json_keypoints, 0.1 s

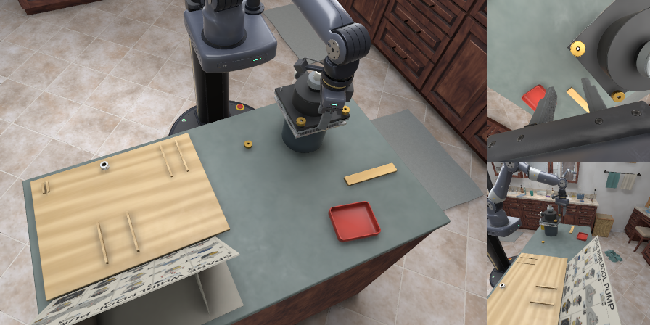R 620 90 1091, 0 -1 -100, -91 42 0, 42. Base. Camera 1113 -317 1782, -51 21 -83, 33 94 3
{"arm": {"points": [620.0, 91.4, 1210.5, 648.2, 77.2, 1090.6, 591.7, 103.7, 1090.5]}, "base": [0.0, 0.0, 0.000]}

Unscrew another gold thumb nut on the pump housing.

{"arm": {"points": [608.2, 152.2, 1200.7, 631.2, 130.7, 1080.8, 585.6, 173.4, 1080.7]}, "base": [0.0, -0.1, 0.000]}
